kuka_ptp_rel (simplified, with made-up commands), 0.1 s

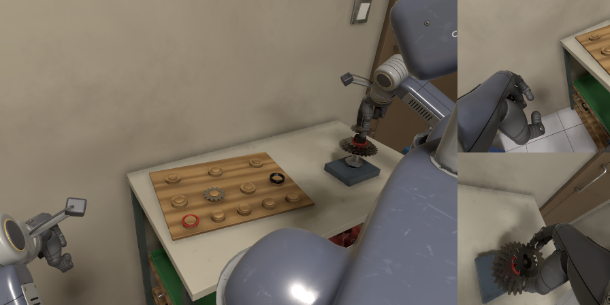R joints 92 82 -63 101 54 -97 53, 389 -544 966, 1 0 -100, 55 -84 0, 61, tips 15 9 124, 24 85 125, 7 86 125, -10 42 56, -22 41 51. L joints 66 52 -47 100 67 -86 5, 502 302 913, 6 -33 -94, -98 15 -11, 11, tips 17 -28 107, 18 -65 108, 6 -44 74, -10 -40 66, -21 -39 60. Torso joints 462. Base. Camera -21 383 1405, 63 -58 -51, -66 -75 4

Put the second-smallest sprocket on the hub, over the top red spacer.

R: PTP_REL {A1 0.35, A2 -0.82, A3 -0.56, A4 0.44, A5 -0.67, A6 0.44, A7 0.06}
R: GRIP(46.8)
